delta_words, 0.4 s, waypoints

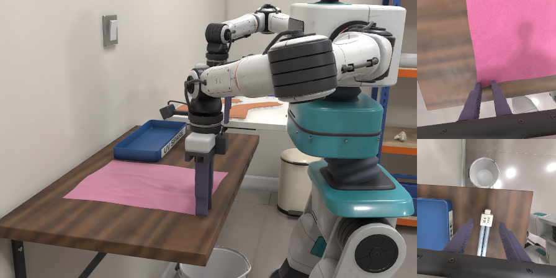R 29 366 1449, 0 100 0, 95 0 -30, 61. L -1 421 914, 0 100 0, 25 0 97, 24. Base. Camera 434, 1 29 96, 100 -2 0

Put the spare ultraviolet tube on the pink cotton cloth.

R left 1 down 15 L down 2 tipaway 0
